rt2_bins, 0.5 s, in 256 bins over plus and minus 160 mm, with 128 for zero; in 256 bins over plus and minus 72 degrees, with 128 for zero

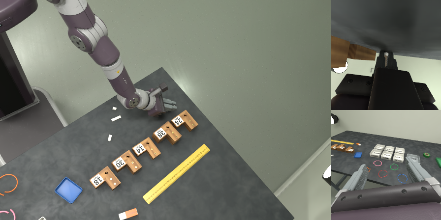R 294 -328 256, 91 31 -26, 37 -90 22, 94. L 497 511 19, 30 75 -59, -92 38 1, 9. Camera 809 32 1131, -25 36 -90, 57 81 17

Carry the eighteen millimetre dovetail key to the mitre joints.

0 128 128 128 128 128 128 0 131 120 160 118 126 135 254
